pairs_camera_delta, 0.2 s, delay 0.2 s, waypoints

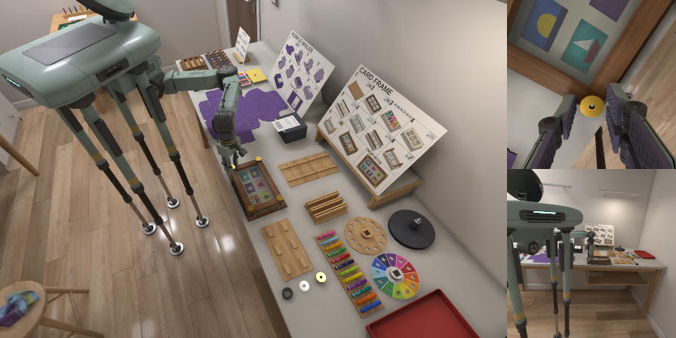R -90 -14 1130, 4 63 77, -62 63 -48, 32. Base. Camera 920, -4 -63 -77

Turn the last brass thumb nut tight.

position x=+0 y=+0 z=+0 rotation rx=-2.4 ry=-35.0 rz=-42.6 grip=+1 | base forward=+0 left=+0 turn_left=+0.0
